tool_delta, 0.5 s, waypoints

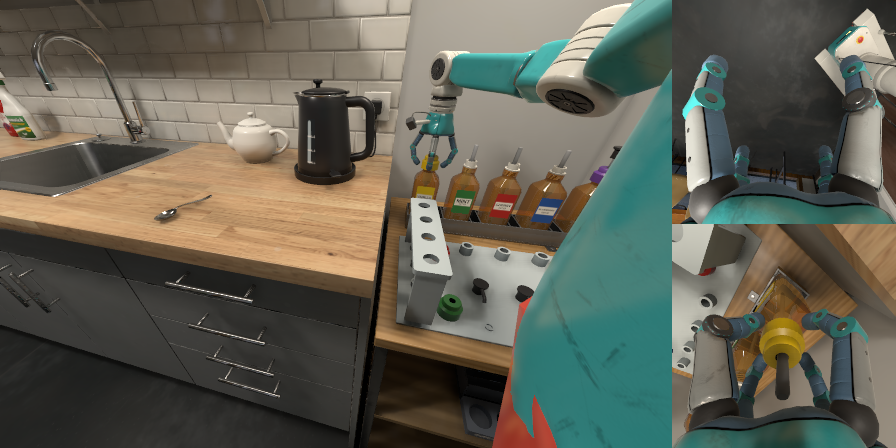R 258 216 645, 0 100 1, 37 -1 93, 53, tips 0 -34 123, 32 0 123, 0 32 123, -33 0 123. L -530 125 -26, 0 100 0, 68 0 73, 126, tips 0 73 123, 73 0 123, 0 -73 123, -73 0 123. Base. Head -47 33. Camera 415, 0 54 84, 100 0 0

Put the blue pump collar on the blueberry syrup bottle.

R500500472500500486501t500500500i501500500m500501500r499500500 L500500500 B500500500
